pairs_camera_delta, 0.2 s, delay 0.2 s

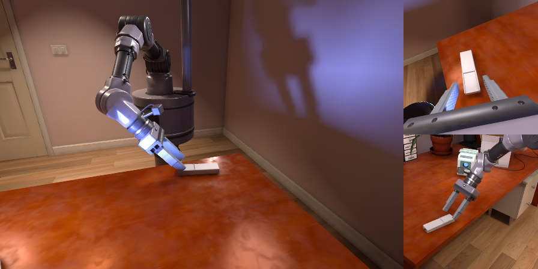R -69 87 667, 65 66 36, 12 38 -92, 60. Camera 1126, 1 -93 -38

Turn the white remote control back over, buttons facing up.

position x=+13 y=+16 z=+9 rotation rx=+0.7 ry=+3.3 rz=-7.1
